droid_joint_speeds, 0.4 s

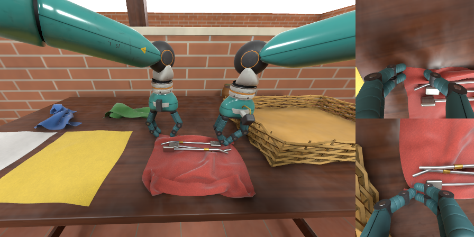R joints 78 48 -79 86 82 -73 -32, 502 -160 15, 1 3 -100, 4 100 3, 0, tips 0 -6 143, 12 7 144, -12 6 144. L joints 87 26 -84 64 -93 74 -47, 540 45 17, 1 1 -100, -21 -98 -1, 36, tips 0 27 146, 12 -26 147, -12 -26 147. Torso joints 479. Base. Head 0 29. Camera 198 0 260, 88 0 -48, 0 -100 0

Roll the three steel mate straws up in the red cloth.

[0.00, 0.00, 0.00, 0.00, 0.00, 0.00, 0.00, 1.00, 0.000, 0.000, 0.000, 0.000, 0.000, 0.000, 0.000, -0.003, -0.001, -0.01, -0.02, -0.01, -0.03, -0.01, -0.01, -0.01, 0.76, 0.000, -0.012, -0.003, 0.000, 0.009, -0.001, 0.000, 0.005, -0.002, -0.001, 0.000, 0.000, 0.000, 0.00, 0.00]
